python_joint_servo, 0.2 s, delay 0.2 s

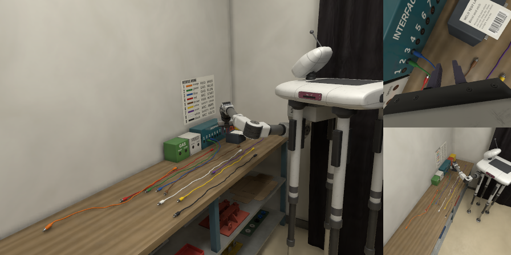R joints -97 98 76 111 74 75 7, 667 258 117, 39 -17 -90, -39 -92 0, 26. Torso joints 559. Base. Camera -928 1254 668, 88 -40 -26, -43 -90 -7
arm.servo_j([-1.697, 1.716, 1.329, 1.931, 1.290, 1.305, 0.130])
arm.gripper.move(0.026)
torso.move(0.559)
base.move(0.000, 0.000, 0.000)

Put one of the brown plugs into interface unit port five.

arm.servo_j([-1.712, 1.655, 1.289, 1.945, 1.193, 1.405, 0.440])
